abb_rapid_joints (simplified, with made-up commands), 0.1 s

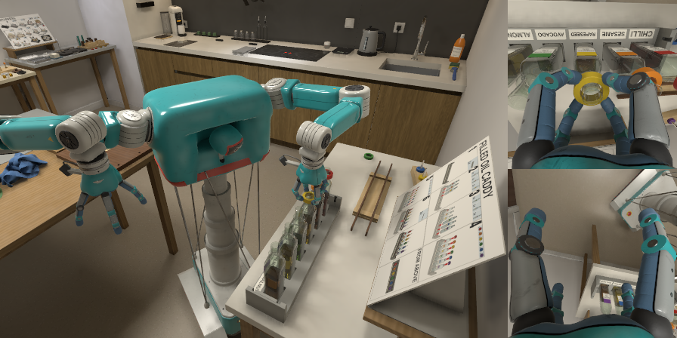R joints 76 100 -52 122 114 -99 -46, 332 -392 1140, 0 0 -100, 0 100 0, 126, tips 0 -73 123, 72 0 123, 0 72 123, -72 0 123. L joints 92 42 -74 94 -80 97 -123, 448 130 1048, -6 10 -99, -97 25 9, 37, tips 0 24 123, 26 0 123, 0 -26 123, -24 0 123. Torso joints 473. Base. Camera 974 -358 1627, -72 40 -57, 50 87 -2
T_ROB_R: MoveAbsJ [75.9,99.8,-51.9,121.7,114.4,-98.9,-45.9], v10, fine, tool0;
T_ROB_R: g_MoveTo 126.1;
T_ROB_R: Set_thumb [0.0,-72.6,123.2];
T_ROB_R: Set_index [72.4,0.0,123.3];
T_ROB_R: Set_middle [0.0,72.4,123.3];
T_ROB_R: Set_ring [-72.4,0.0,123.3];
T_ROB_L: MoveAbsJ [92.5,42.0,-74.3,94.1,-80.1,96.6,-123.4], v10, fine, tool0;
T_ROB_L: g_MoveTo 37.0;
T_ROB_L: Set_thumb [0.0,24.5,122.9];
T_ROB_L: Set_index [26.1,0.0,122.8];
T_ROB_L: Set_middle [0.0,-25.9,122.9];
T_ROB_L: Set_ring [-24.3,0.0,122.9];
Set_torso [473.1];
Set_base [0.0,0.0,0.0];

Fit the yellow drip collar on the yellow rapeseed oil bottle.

T_ROB_R: Set_index [72.3,0.0,123.3];
T_ROB_R: Set_ring [-72.3,0.0,123.3];
T_ROB_L: MoveAbsJ [91.7,41.9,-74.7,94.6,-80.9,95.9,-123.2], v80, fine, tool0;
T_ROB_L: g_MoveTo 22.0;
T_ROB_L: Set_thumb [0.0,14.3,118.6];
T_ROB_L: Set_index [12.1,0.0,117.7];
T_ROB_L: Set_middle [0.0,-11.3,117.0];
T_ROB_L: Set_ring [-9.6,0.0,117.3];
